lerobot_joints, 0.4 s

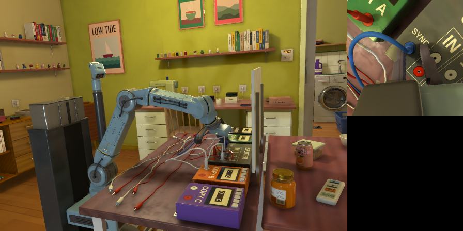R joints 0 24 -1 78 13 73 -88, 645 83 73, 32 47 -82, 82 -57 -1, 23. Torso joints 174. Base. Camera 853 -972 392, -37 91 -19, 93 36 -7
{"j1.pos": 0.0, "j2.pos": 23.8, "j3.pos": -1.3, "j4.pos": 78.3, "j5.pos": 13.3, "j6.pos": 72.6, "j7.pos": -88.5, "grip.pos": 32, "t1.pos": 174.0, "forward.pos": 0.0, "left.pos": 0.0, "turn_left.pos": 0.0}

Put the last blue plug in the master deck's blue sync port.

{"j1.pos": 1.3, "j2.pos": 22.1, "j3.pos": -2.2, "j4.pos": 73.1, "j5.pos": 8.6, "j6.pos": 82.2, "j7.pos": -86.2, "grip.pos": 33, "t1.pos": 174.0, "forward.pos": 0.0, "left.pos": 0.0, "turn_left.pos": 0.0}
